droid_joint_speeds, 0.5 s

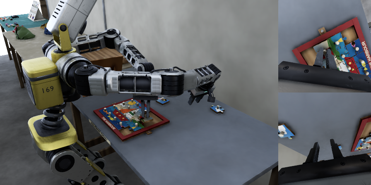R joints 91 46 -104 65 -55 69 -75, 554 -246 879, 4 49 -87, -100 8 0, 34. L joints 99 -14 -109 80 113 -60 137, 314 -184 860, -16 -19 -97, -77 63 1, 10. Torso joints 361. Base. Camera -243 -1065 1486, 46 77 -44, 85 -53 -4

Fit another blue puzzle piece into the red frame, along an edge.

[0.06, -0.33, -0.32, -0.48, -0.12, -0.65, 1.40, 0.69, -0.06, -0.02, -0.04, -0.02, -0.03, 0.05, 0.00, 1.00, -0.001, 0.000, 0.000, 0.000]
